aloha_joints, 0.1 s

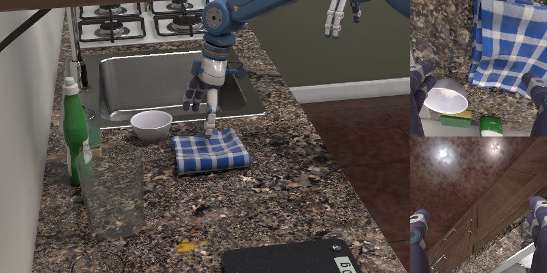R joints 130 0 66 0 -63 -90, 660 -225 136, 0 0 -100, 0 100 0, 126, tips 0 -75 146, 12 74 147, -12 74 147. L joints 117 8 55 -17 -51 -35, 726 342 70, 17 19 -97, -80 60 -3, 117, tips 0 67 145, 12 -67 146, -12 -66 146. Torso joints 762. Camera -115 1414 733, 54 -70 -46, -80 -60 -3
[2.039, 0.138, 0.952, -0.291, -0.882, -0.606, 0.93, 0.000, 0.067, 0.145, 0.012, -0.067, 0.146, -0.012, -0.066, 0.146, 2.261, -0.002, 1.148, -0.001, -1.095, -1.568, 1.00, 0.000, -0.075, 0.146, 0.012, 0.074, 0.147, -0.012, 0.074, 0.147, 0.762]

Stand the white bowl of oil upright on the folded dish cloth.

[2.072, 0.147, 0.992, -0.288, -0.836, -0.453, 0.93, 0.000, 0.068, 0.145, 0.012, -0.067, 0.146, -0.012, -0.066, 0.146, 2.260, -0.002, 1.146, -0.001, -1.096, -1.568, 1.00, 0.000, -0.075, 0.146, 0.012, 0.074, 0.147, -0.012, 0.074, 0.147, 0.762]
